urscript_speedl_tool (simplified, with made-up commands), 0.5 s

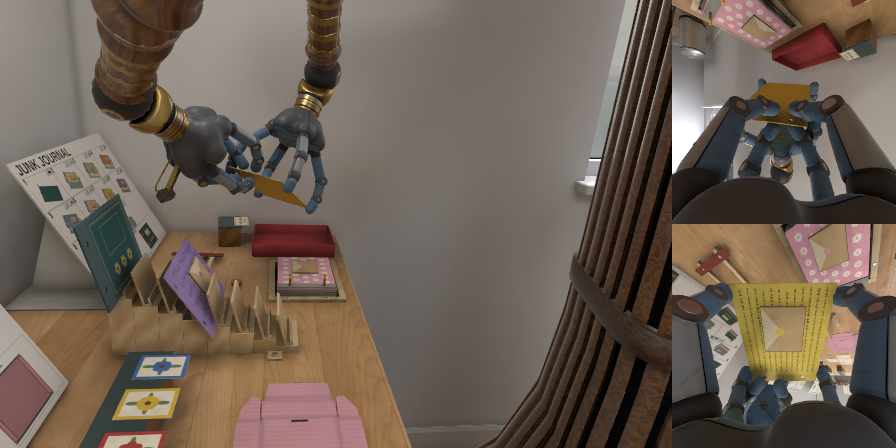R -118 231 951, -31 84 -45, 43 -30 -86, 171, tips 0 -98 180, 93 0 179, 1 93 179, -94 -2 179. L -168 189 894, 49 53 69, -79 60 10, 26, tips 0 23 178, 22 0 178, 0 -23 178, -22 0 178. Base. Camera 434, 2 30 95, 100 -6 0

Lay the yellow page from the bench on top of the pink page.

right: speedl(in_tool([0.072, -0.010, 0.026, 0.06, 0.19, -0.17]), a=5)
right: rq_move(51)
right: set_thumb([0.000, 0.000, 0.000])
right: set_index([0.000, 0.000, 0.000])
right: set_middle([0.000, 0.000, 0.000])
right: set_ring([0.000, 0.000, 0.000])
left: speedl(in_tool([0.021, -0.004, -0.078, -0.07, 0.16, 0.14]), a=5)
left: rq_move(219)
left: set_thumb([0.000, 0.003, 0.000])
left: set_index([0.002, 0.000, 0.000])
left: set_middle([0.000, -0.002, 0.000])
left: set_ring([-0.003, 0.000, 0.000])
set_base([0.000, 0.000, 0.000])
